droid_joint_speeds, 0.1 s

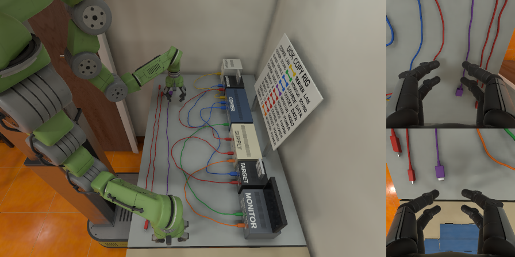R joints 28 -9 6 114 124 144 93, 342 -332 864, 0 3 -100, 100 4 0, 42, tips 19 -29 147, 18 29 146, -18 29 147, -18 -29 147. L joints 36 -26 38 92 132 133 97, 327 366 861, 0 -3 -100, -100 -2 0, 43, tips 19 29 147, 18 -29 147, -18 -29 147, -18 29 147. Torso joints 794. Base. Camera 397 -522 1677, 2 63 -77, 100 -1 2

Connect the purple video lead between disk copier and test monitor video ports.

[-0.04, -0.03, 0.01, 0.04, -0.02, 0.02, 0.02, 0.66, 0.000, 0.000, 0.000, 0.000, 0.000, 0.000, 0.000, 0.000, 0.000, 0.000, 0.000, 0.000, 0.05, 0.02, -0.01, -0.02, 0.02, -0.01, -0.04, 0.66, 0.000, 0.000, 0.000, 0.000, 0.000, 0.000, 0.000, 0.000, 0.000, 0.000, 0.000, 0.000, 0.000, -0.012, 0.045, 0.00]
